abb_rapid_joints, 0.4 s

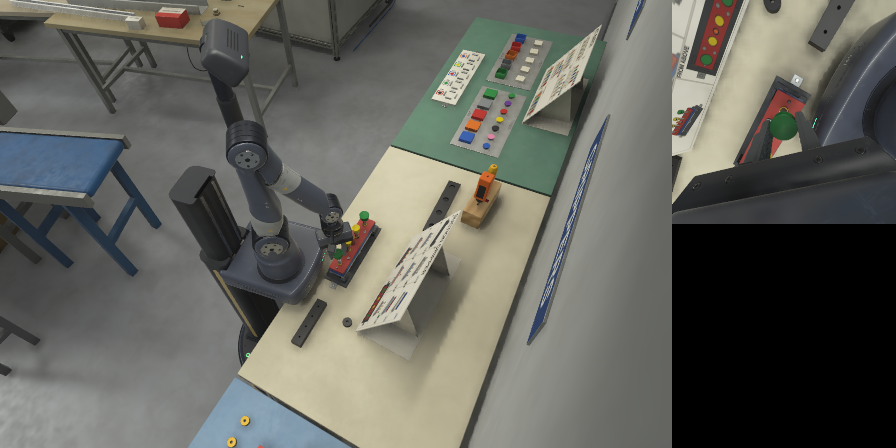R joints -30 8 137 -8 35 90, 237 80 133, 5 -7 -100, -80 -60 0, 34. Torso joints 577. Base. Camera 609 -602 1356, -28 52 -81, 93 36 -9
MoveAbsJ [-29.8,7.8,136.7,-8.4,35.0,89.9], vmax, fine, tool0;
g_MoveTo 34.0;
Set_torso [576.5];
Set_base [0.0,0.0,0.0];

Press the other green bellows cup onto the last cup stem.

MoveAbsJ [-29.6,8.2,136.6,-8.5,34.6,89.7], vmax, fine, tool0;
g_MoveTo 0.0;
